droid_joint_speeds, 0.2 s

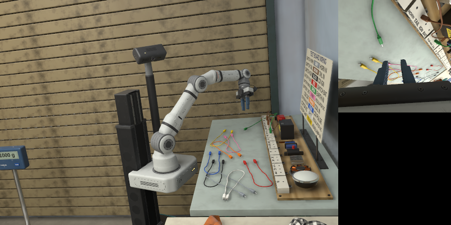R joints -64 39 59 -24 105 -4, 388 473 958, 18 -52 -84, 88 -30 37, 26. Torso joints 307. Base. Camera 1146 -1566 1534, -53 81 -25, 85 51 -12

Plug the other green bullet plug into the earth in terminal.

[0.08, 0.66, -0.75, 0.39, 0.54, -1.10, 0.77, 0.000, 0.000, 0.000, 0.00]
